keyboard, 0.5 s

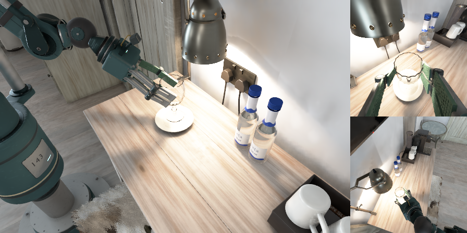R -48 448 589, 78 62 -12, -14 0 -99, 81. Camera 1383, -4 70 72, 100 6 0

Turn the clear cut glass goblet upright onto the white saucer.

> a2 f23 i1 j1 x16
